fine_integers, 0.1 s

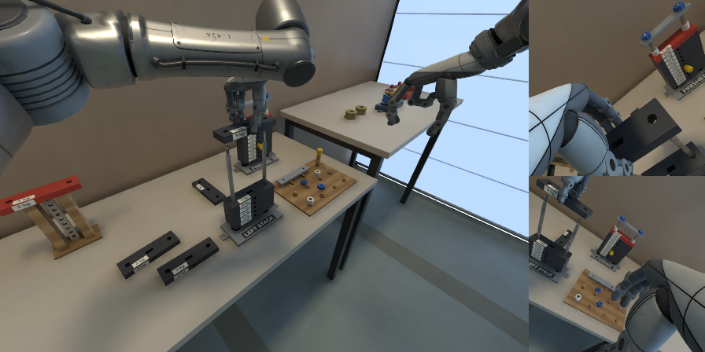R 536 -420 372, 0 0 -100, 91 42 0, 62, tips 12 12 134, 26 90 135, 7 90 136, -11 43 71. L 671 -77 342, -5 8 -100, -86 -51 0, 42, tips 14 -22 134, 26 -80 136, 7 -81 136, -11 -47 60. Base. Head -11 36. Camera 142 -20 571, 79 -15 -59, -19 -98 0
53559,-42015,37204,-16930,-26453,2,6152,1227,1193,13370,2576,8976,13541,684,8954,13567,-1059,4345,7116,67138,-7657,34160,-26910,15334,1231,4232,1385,-2177,13395,2591,-7993,13556,712,-8065,13555,-1068,-4709,6021,0,0,0,-1907,6255

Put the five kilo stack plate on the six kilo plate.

53508,-41964,37246,-16933,-26462,15,6126,1183,1140,13380,2577,9040,13540,687,8939,13564,-1058,4360,7083,66922,-7655,33560,-26794,14936,1122,2748,1785,-6276,11894,2329,-5757,12956,646,-5770,12720,-1068,-4717,6023,3,3,4,-1909,6254
